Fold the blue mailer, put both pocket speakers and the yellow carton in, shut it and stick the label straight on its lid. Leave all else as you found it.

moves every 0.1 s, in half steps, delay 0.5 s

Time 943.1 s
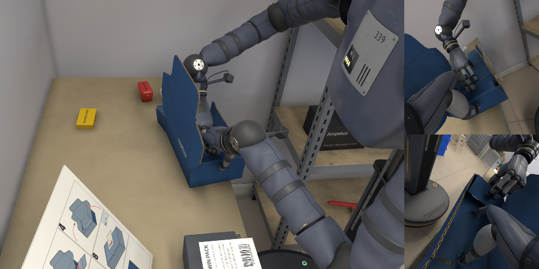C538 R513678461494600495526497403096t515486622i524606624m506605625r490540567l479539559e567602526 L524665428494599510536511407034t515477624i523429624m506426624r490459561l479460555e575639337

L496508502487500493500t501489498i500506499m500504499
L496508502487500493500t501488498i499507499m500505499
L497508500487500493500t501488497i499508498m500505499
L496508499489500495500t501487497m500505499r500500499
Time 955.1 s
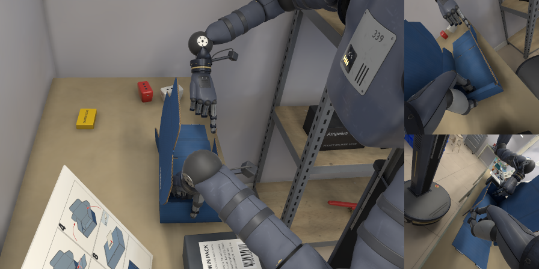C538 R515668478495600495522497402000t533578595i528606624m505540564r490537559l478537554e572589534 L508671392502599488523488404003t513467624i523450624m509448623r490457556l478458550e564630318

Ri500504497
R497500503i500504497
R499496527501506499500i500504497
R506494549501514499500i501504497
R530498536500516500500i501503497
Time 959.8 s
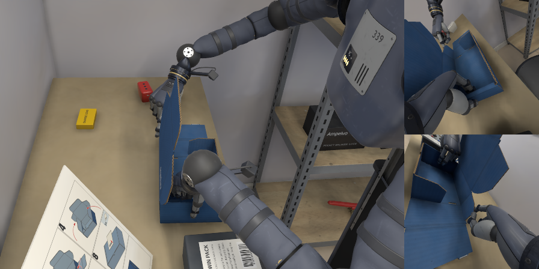C538 R488674474491598481451479416000t533578595i529610622m505540564r490537559l478537554e570601528 L508671392502599488523487404003t513467624i523450624m509448623r490457556l478458550e564630318

R496496466513506507500i501500500e468478508
R497496465511506505500e480494501
R493498461510506507500e501526484
R477502451512510511500i500501500e520568458
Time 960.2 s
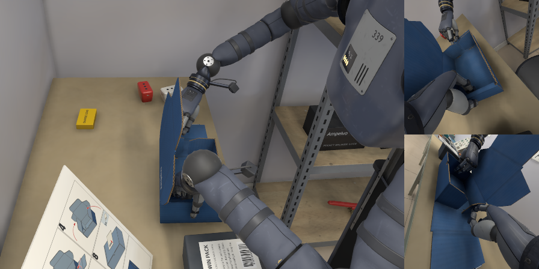C538 R499675466476595481462473412000t533578595i528610621m505540564r490537559l478537554e579601529 L508671392502599488523487404003t513467624i523450624m509448623r490457556l478458550e564630318

R463502449512514517500e526588443
R471502470509510511500i500502500e518560457
R486502492i500503499e508522483
Re503502497
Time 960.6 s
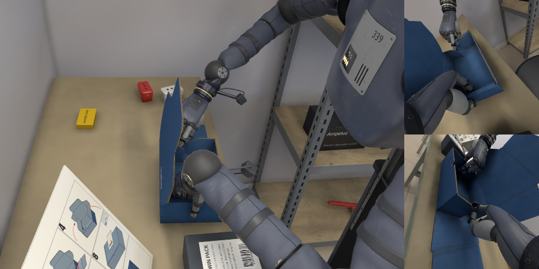C538 R500675458469595491460479411000t533578595i529608622m505540564r490537559l478537554e575598530 L508671392502599488523487404003t513467624i523450624m509448623r490457556l478458550e564631318

hold
Ri499502500
hold
Ri499501500
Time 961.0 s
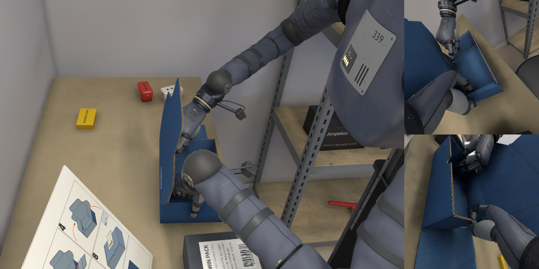C538 R495675449461592500456481412000t533578595i529608622m505540564r490537559l478537554e579612521 L508671392502599488523488404003t513467624i523449624m509448623r490457556l478458550e564631318

Ri500503499
hold
hold
R514494524494492492500i500501499 L501526493497504489500
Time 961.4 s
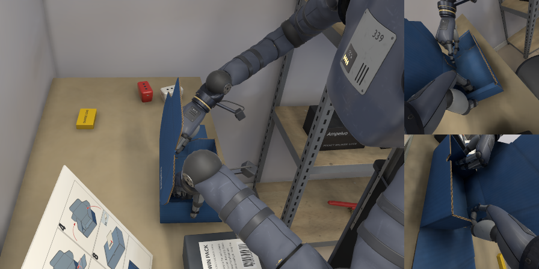C538 R494675449460592501456481412000t533578595i529610621m505540564r490537559l478537554e579612521 L508671392502599488523487404003t513467624i523450624m509448623r490457556l478458550e564630318

R527484550489486482500 L500526494494508480500
R510466572495488482500e453376568 L501528496492510476500
R491452577501494484500i499498500 L501528496494510478500
R496458586505500480500i500497501 L501526496494508478500
R510474597508504471500 L503526494494508478500
R512488607510506471500 L504526496492510476500
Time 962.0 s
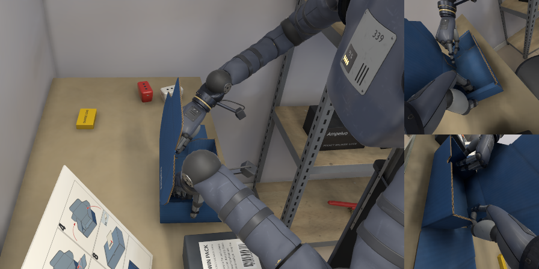C538 R496674451462593498458481411000t533578595i529613621m505540564r490537559l478537554e578608524 L508671392504599487522487403003t513467624i523449624m509447623r490457556l478458550e563630318

R511498609512506476500 L504526496492510476500
R509512604515506475500 L504526496494506483500
R506522596516506477500
R503540582516506477500
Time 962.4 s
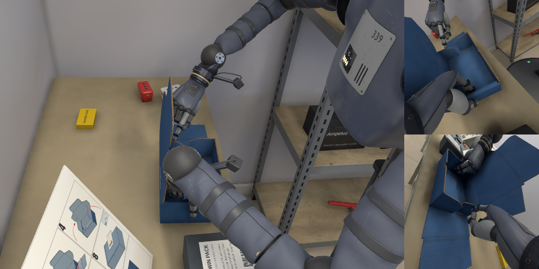C538 R498666467475597496460486410000t533578595i529611621m505540564r490537559l478537554e572586535 L508671393517597483513481403004t514467625i523449624m509448623r490457555l478458550e556628322

R499552565515504478500
R497538538509502487500
hold
R497502500501500499500
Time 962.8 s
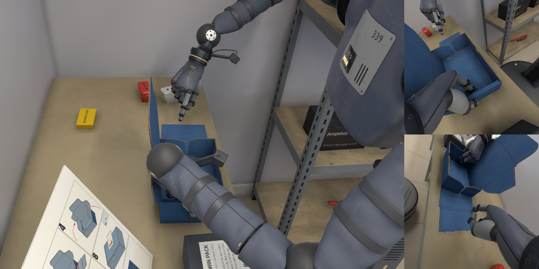C538 R502666491494600505455502411000t533578595i529610621m505540564r490537559l478537554e575577539 L508672393527594479505477403004t515468625i523449624m508448623r490457554l478458550e550627326

hold
R499502499
R499504499
R499512499
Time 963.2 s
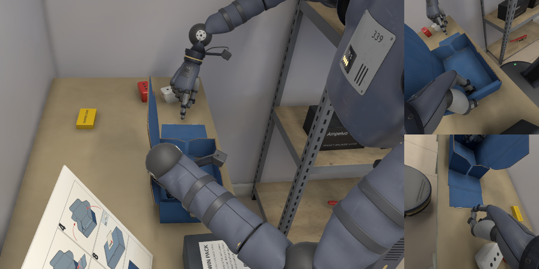C538 R503674505508599514453517413000t533578595i529610621m505540564r490537559l478537554e572581537 L508672393528594479505477403004t515468625i523449624m508448623r490457554l478458550e550627326

R498522496
R500518489
R499508483500502500500
R501506479499502501500
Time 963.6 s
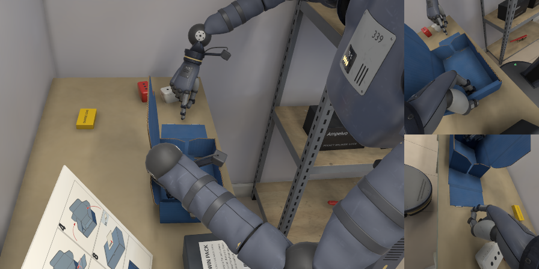C538 R503674505509599515453517413000t533578595i529610621m505540564r490537559l478537554e572581537 L508672393528594479505477403004t515468625i523449624m508448623r490457554l478458550e550627326

R502508480494500503500
R502506486494500503500
R500502492496500502500i501503499
R500492492494498500500
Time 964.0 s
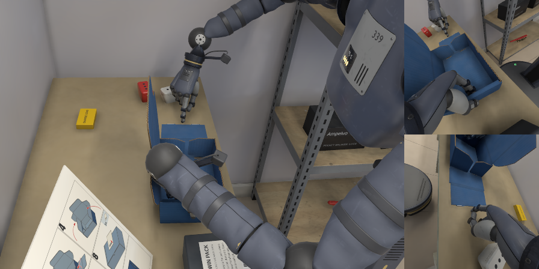C538 R503677505508599515453517413000t533578595i529609621m505540564r490537559l478537554e572583536 L508672393527594479505477403004t515468625i523449624m508448623r490457554l478458550e550627326

R500480492493498502500i503505498
R502472489492500503500
R501470484490498505500i504507497
R501470476488494507500i505508497
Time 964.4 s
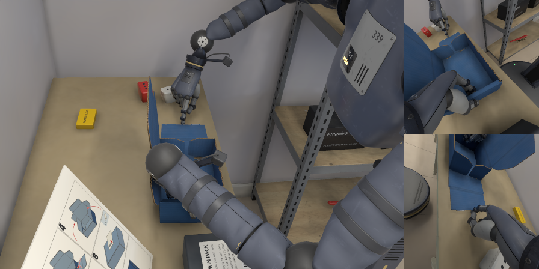C538 R504677501506599512452513413000t533578595i527607622m505540564r490537559l478537554e573583536 L508672393528594479505477403004t515468625i523449624m508448623r490457554l478458550e550627326

R502468469483490509500
R501464460483486509500
R501460455485482508500i506510496
R500456448486480506500i507511496
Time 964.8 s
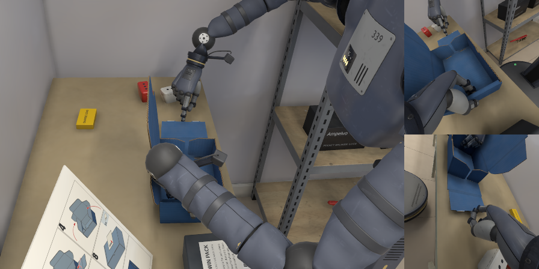C538 R504674501504600507451508413000t533578595i526605623m505540564r490537559l478537554e574580537 L508672393528594479505477403004t515468625i523449624m508448623r490457554l478458550e550627326

R495452446490480505500i506510496
R494452442494480503500
R494456437497478503500i502505498
R493460431501478501500i501503498
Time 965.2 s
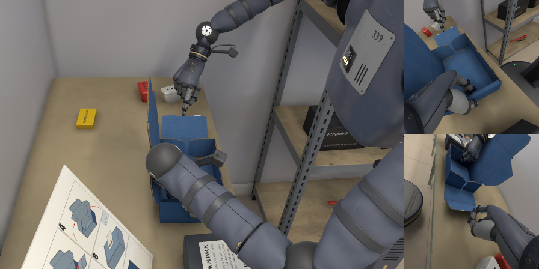C538 R503666496496600497456496410000t533578595i526604623m505540564r490537559l478537554e576577539 L508672393528594479505477403004t515468625i523449624m508448623r490457554l478458550e550627326

R492466427504478498500i500502499e469520490
R490476423506478500500i499500500e461532483
R490486423507478498500i499500500e458544477
R492496424510480498500i498498501e454546473
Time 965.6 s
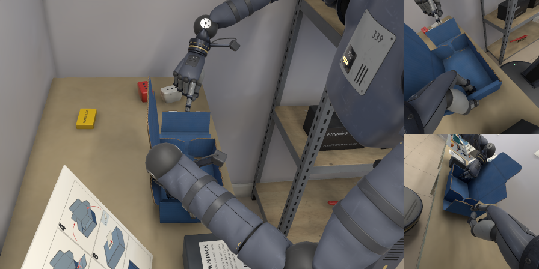C538 R503656485493599489469488406000t533578595i532615619m505540564r490537559l478537554e576576539 L508672393528594479505477403004t515468625i523449624m508448623r490457554l478458550e550627326

R492502427510482498500i498498501
R492510430510482498500i498498501
R492516435508484500500i498498501
R494514459507490501500i499498500
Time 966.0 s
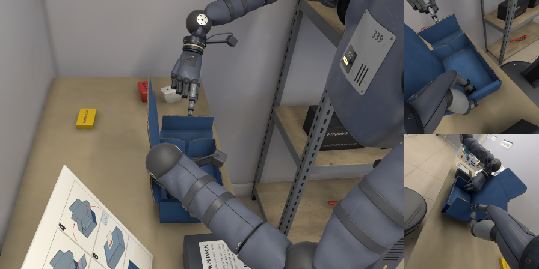C538 R502649469494599491485490402000t533578595i532617619m505540564r490537559l478537554e569581536 L508672393528594479505477403004t515468625i523449624m508448623r490457554l478458550e550627326

Ri499498500
Ri499498500
Ri499497501
hold
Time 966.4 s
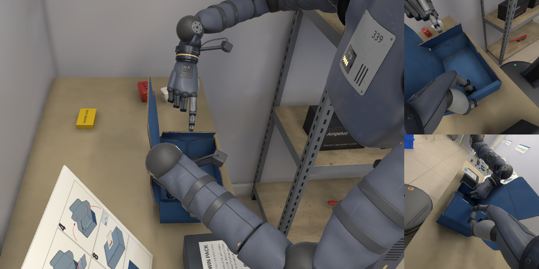C538 R501649454497600497500497400000t533578595i530614620m505540564r490537559l478537554e559591530 L508672393528594479505477403004t515468625i523449624m508448623r490457554l478458550e550627326

Ri500497501
R499504499
R499506499i500497501
R497506500i500497501
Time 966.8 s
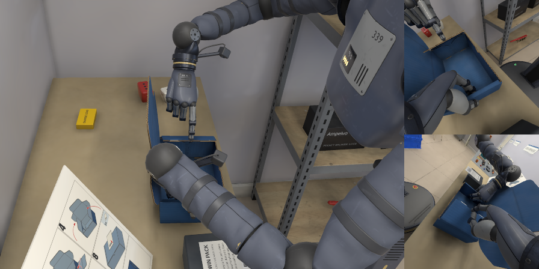C538 R501650449496600500504500400000t533578595i529611620m505540564r490537559l478537554e555594526 L508672393528594479505477403004t515468625i523449624m508448623r490457554l478458550e550627326

hold
Ri500496501
hold
Rt500499502i500499501
Rt499485515i499499501m500498512r500500501
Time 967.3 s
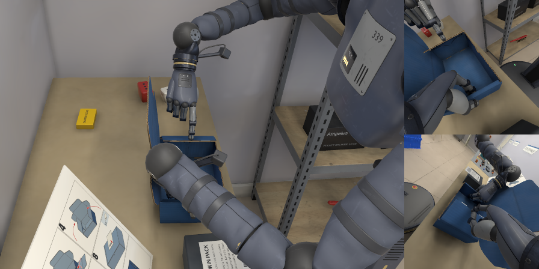C538 R501651449496600500504500400000t533578595i528610621m505540564r490537559l478537554e555594526 L508672393528594479505477403004t515468625i523449624m508448623r490457554l478458550e550627326

Rt493453531i497499503m500510540l500500501
Rt487426528m500541557r500502505
Rt487431515i496494503m501565547r500501504l500501504
Rt488449500i497496502m501557523l501501503
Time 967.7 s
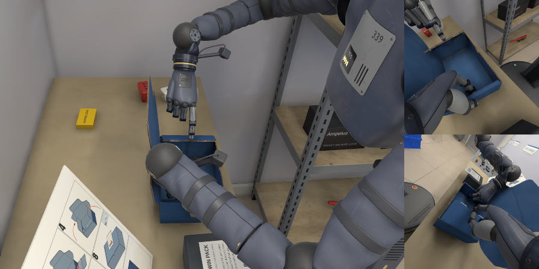C538 R501651449496600500504500400000t533578595i528608621m505540564r490537559l478537554e555594526 L508672393528594479505477403004t515468625i523449624m508448623r490457554l478458550e550627326

Rt493474496m500532504r500500502
Ri498497501m500512499l501500501
Ri498497501r500501501l500500501
R499506499494500500500t499502501i498493503m500502500r500501501
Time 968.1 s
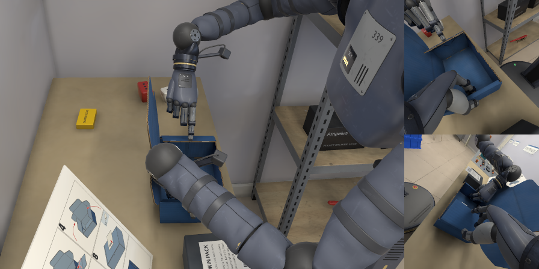C538 R501651449496600500504500400044t525525627i526609623m506559614r490538561l478537555e555594526 L508672393528594479505477403004t515468625i523449624m508448623r490457554l478458550e550627326

R507516498477496498500i498492503r500501501l500501501
R514524500465496497500t500505501m501499500r500501502
R510520498469498498500t500512503i500495502m501495501r500501500l501501500
R501516496479498499500t500512503r500501498l501501498
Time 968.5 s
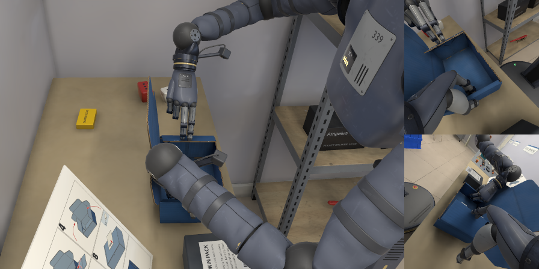C538 R501651449496600500504500400096t516488623i525608623m506603625r490539564l479538558e555594526 L508672393528594479505477403004t515468625i523449624m508448623r490457554l478458550e550627326

R498514493484498499500t500511502m500495500r500500497
R500514494486500498500t500507501i501499500m500496500r500500497l500500497
R498512496486500498500t500505500r500500497
R498512496487500499500t500505500i500499500m500496500l500500498
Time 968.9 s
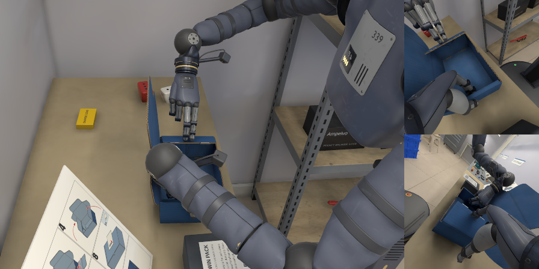C538 R503654448497598482506482402096t515491624i523601626m506603625r490540566l478539559e559595527 L508672393528594479505477403004t515468625i523449624m508448623r490457554l478458550e550627326

R497510494487498499500t500506500i500499500m500496500r500501498l500501498
R497512494487498499500t500506500i500498500m500495500r500501498
R497510494490500499500t500507499i501498499m500496500l500501498
R498510496490500499500t500507499i500498499m500496500r500501498
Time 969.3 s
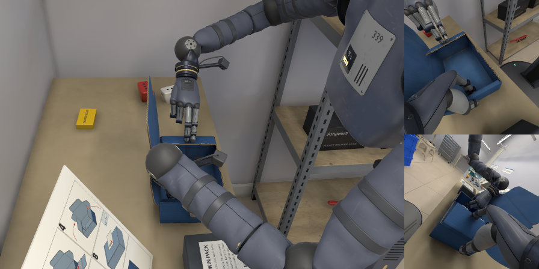C538 R504656447498595470506470405077t515505627i523595627m506598625r490540563l479540557e562598527 L508672393528594479505477403004t515468625i523449624m508448623r490457554l478458550e550627326

R498510496490500499500t501507499i500498499m500496500
R498510496493500499500t501506499i500496498m500494500r499501498l500500499
R497510494494500500500t501510497i500493497m500491499
R497508494494500500500t500511496i500488496m500488498l500501499
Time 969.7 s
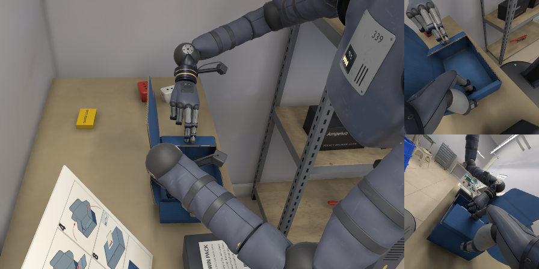C538 R504657445499592460507460408066t515511627i523590628m506593626r490541560l478540554e563602525 L508672393528594479505477403004t515468625i523449624m508448623r490457554l478458550e550627326

R497506494493498499500t500504498i501493498m500494499
R498506493t499501499m500497500r500500501l501500501
R497508492503500500500r500500502
R498512490511500500500t500500501
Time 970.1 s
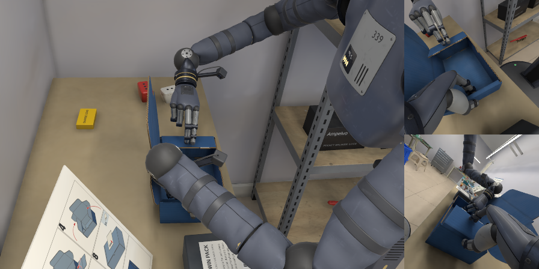C538 R504658444499589454507454411053t516519626i522587628m506587626r490542558l478541553e564604524 L508672393528594479505477403004t515468625i523449624m508448623r490457554l478458550e550627326

R498514490521500498500t500499501r500499503l500500502e485484505
R498518493528500499500t500498501i500498500m500499501r500499504l500499504
R497518494531500499500t500498500
R498520496531502499500t500499500i500496500m500496501r500499505l501498504
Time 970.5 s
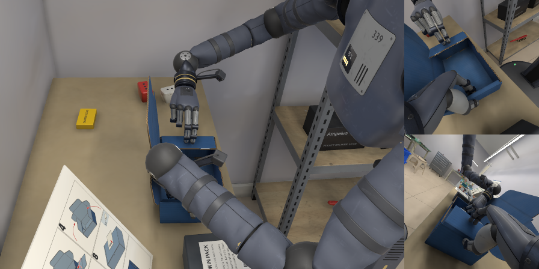C538 R504659444499587451507451413045t516519624i523580625m506579624r490542558l478541553e565606523 L508672393528594479505477403004t515468625i523449624m508448623r490457554l478458550e550627326

R496518499527502501500t500508499m500498500r500499503
R497516500524500501500m500498499r500500501l501500500
R496514502523500499500r500500498
R497512500521500498500t500506499i500496499m500497499l500501498
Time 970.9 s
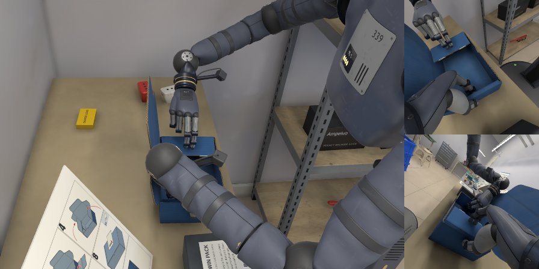C538 R504662444500594466507466406047t515517625i523579626m506579625r490541562l478540556e562603523 L508672393528594479505477403004t515468625i523449624m508448623r490457554l478458550e550627326

R496510502520500499500m500496500r500500498
R497508503517500499500
R497508503514500500500i500497500m500497500
R497508503514500500500t500503500i500497500m500497500
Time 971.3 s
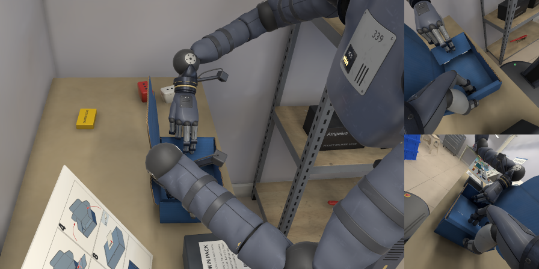C538 R504666444499599484506484401039t515522624i523576626m506577625r490540565l479539558e558601523 L508672393528594479505477403004t515468625i523449624m508448623r490457554l478458550e550627326

R496506502513500501500
R497506503513500501500t500503500
R497504503511500500500t500503500i500497500m500497500
R497504503511500500500
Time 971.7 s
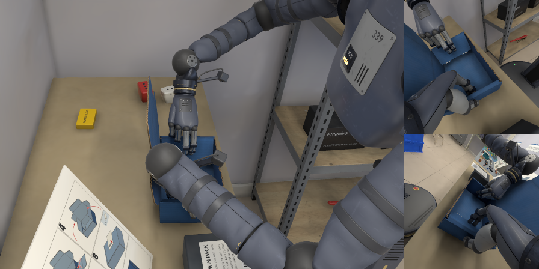C538 R504667445500600498506498400033t515525623i524573625m506574625r490540563l478540557e555601522 L508672393528594479505477403004t515468625i523449624m508448623r490457554l478458550e550627326

R497504503511500500500t500502500
R496504504510500501500t500502500i500496500m500496500
R496502502506500500500t500502500
Rt500502499m500496499
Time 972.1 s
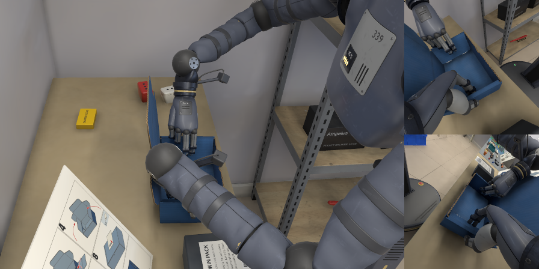C538 R504668446499600507506507400029t515528623i524572625m506573625r490540563l478540557e553601521 L508672393528594479505477403004t515468625i523449624m508448623r490457554l478458550e550627326

Rt500503499i499495499m500496499
R497502503m500496499
Rt500502500
R497500500 L497502500500500500500
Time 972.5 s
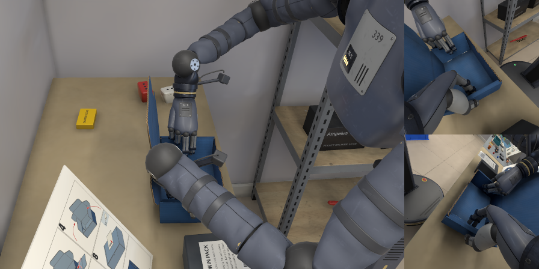C538 R503668447499599514506514401025t515531623i524571625m506571625r490540563l478540557e551601520 L508672393528594479505477403004t515468625i523449624m508448623r490457554l478458550e550627326

hold
Rt500502499m500497499
Rt500504499
Rt500506499i500496499m500496499l501500499
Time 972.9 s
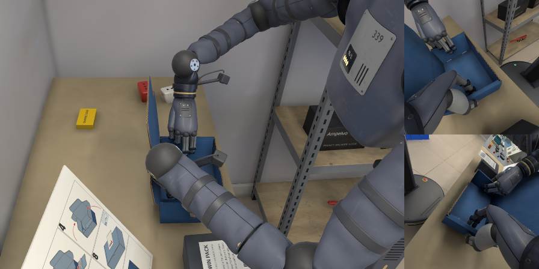C538 R503668447499599515506515401021t515533623i523569625m506569625r490540563l478540557e551601520 L508672393528594479505477403004t515468625i523449624m508448623r490457554l478458550e550627326

R499502499503500500500r500501499 L504510498498500496500
R501502499510498501500t501507498i500495499m500495499 L508522497496500493500
R501504496516498501500t501508498i500494499m500495499r500501498l500500499 L513528495494500492500
R501504496518498501500t501510497m500495499 L511528494
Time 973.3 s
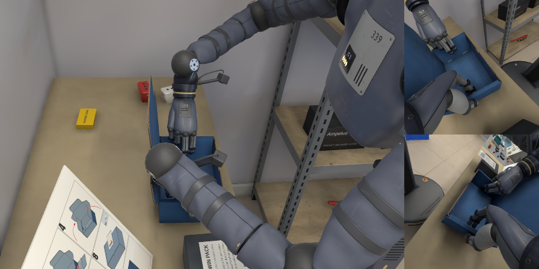C538 R503668447499599515506515401021t515533623i523568625m506568625r490540563l478540557e551601520 L507671393527594480505478403004t515468625i523449625m508448624r490457555l478458550e550627326

R500502494516498501500t501511497i499495499m500495499l500500499
Rt501512496i499495499m500495499r500500499
Rt501513496i499494499l500501499
Rt502515495m499495499r500500499
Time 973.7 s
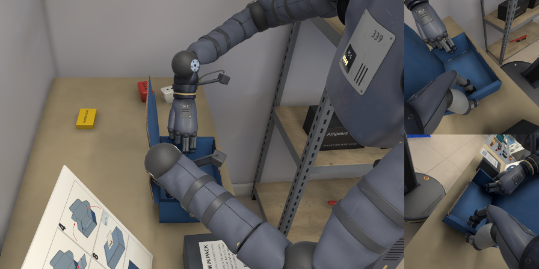C538 R503668447498598519506519402017t515535623i524566625m506566624r490541562l479540556e550601519 L508672393528594479504477403004t515468625i523450624m508449623r490457554l478458550e550626326

Rt502516494i500494499m499495498
Rt503517493i500494498m499494498r500501499l501500499
Rt503518493i499494498
R500504494497500500500t503519492i499494498m500495498r500501499
